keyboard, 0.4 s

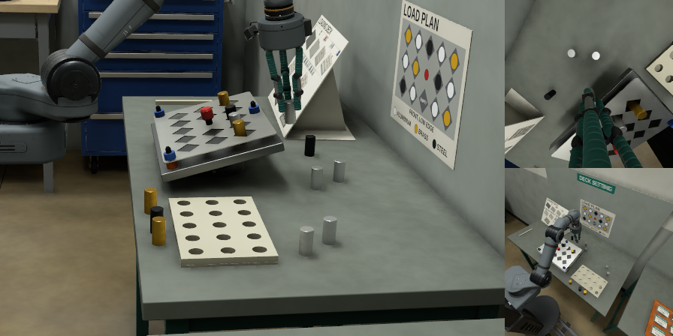R 105 488 1828, 16 98 7, 6 6 -100, 24. Base. Camera 1483, 2 33 94, 100 -5 0

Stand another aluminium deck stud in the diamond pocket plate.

> a69 r44 w46 i1 l5 x9
